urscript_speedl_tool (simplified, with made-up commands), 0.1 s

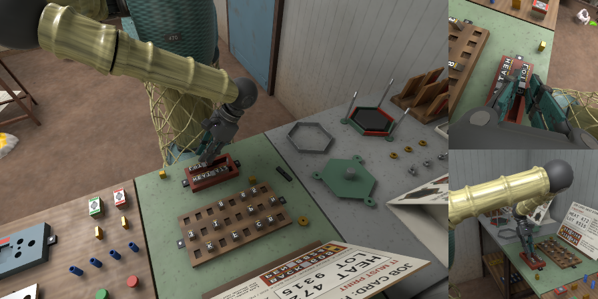R -97 594 488, -52 83 -22, -38 0 92, 19. Base. Camera 1529, -5 76 65, 100 6 0

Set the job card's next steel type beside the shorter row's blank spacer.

speedl(in_tool([0.000, 0.000, 0.000, 0.00, 0.00, 0.00]), a=5)
rq_move(236)
set_base([0.000, 0.000, 0.00])
